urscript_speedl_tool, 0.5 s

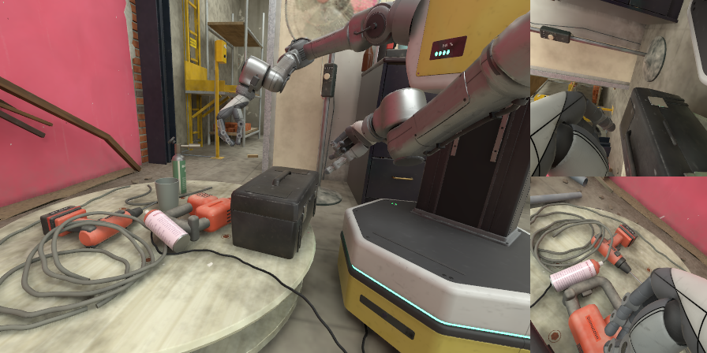R -96 112 817, 23 97 -8, -97 23 -1, 3, tips 17 41 134, 25 60 135, 6 60 135, -11 61 131. L 191 140 666, -60 74 31, -27 17 -95, 74, tips 9 10 133, 16 -112 134, 6 -47 81, -11 -43 71. Camera 579, 1 27 96, 100 -4 0

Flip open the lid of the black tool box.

speedl(in_tool([-0.003, 0.008, 0.038, 0.00, 0.00, 0.00]), a=5) # right
rq_move(246) # right
set_thumb([0.000, 0.000, 0.000]) # right
set_index([0.000, 0.000, 0.000]) # right
set_middle([0.000, 0.000, 0.000]) # right
set_ring([0.000, 0.000, 0.000]) # right
speedl(in_tool([0.026, 0.008, 0.029, 0.00, 0.00, 0.00]), a=5) # left
rq_move(74) # left
set_thumb([0.000, 0.000, 0.000]) # left
set_index([0.000, 0.000, 0.000]) # left
set_middle([0.000, 0.000, 0.000]) # left
set_ring([0.000, 0.000, 0.000]) # left
